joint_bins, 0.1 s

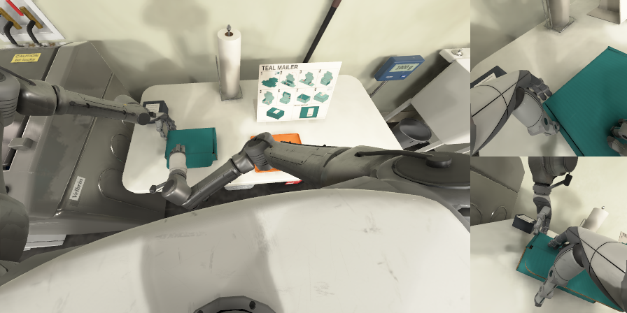R joints 46 -2 -104 81 -15 -95 129, 482 186 820, 44 14 -89, 89 -17 42, 104, tips 9 -11 132, 25 110 135, 7 114 135, -11 114 131. L joints 80 44 -123 85 100 -15 33, 650 213 824, -38 -12 -92, -87 39 31, 60, tips 12 -13 134, 25 -89 136, 7 -89 135, -11 -89 131. Torso joints 828. Base. Head -13 64. Camera 116 -12 1505, 43 -10 -90, -23 -97 0

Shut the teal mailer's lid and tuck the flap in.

129 130 133 134 132 129 124 255 128 128 128 128 128 128 128 128 128 128 127 128 128 128 128 128 128 128 128 139 128 128 128 128 128 128 128 128 128 128 128 128 128 128 128 128 128 128
